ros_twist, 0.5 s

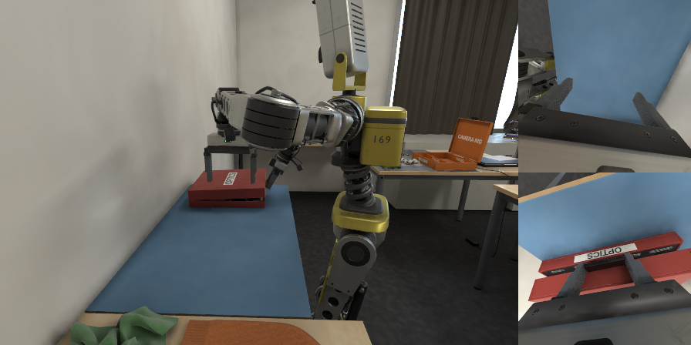R 369 -185 60, 44 16 -89, -33 94 0, 70. L 309 293 232, 0 0 -100, 97 25 0, 110. Base. Camera -39 959 466, 36 -89 -28, -93 -37 0

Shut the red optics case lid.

right_twist: {linear: {x: -0.001, y: -0.001, z: -0.017}, angular: {x: 0.02, y: 0.00, z: 0.00}}
right_gripper: {position: 0.064}
left_twist: {linear: {x: 0.000, y: 0.000, z: 0.000}, angular: {x: 0.00, y: 0.00, z: 0.00}}
left_gripper: {position: 0.110}
cmd_vel: {linear: {x: 0.000, y: 0.000}, angular: {z: 0.000}}
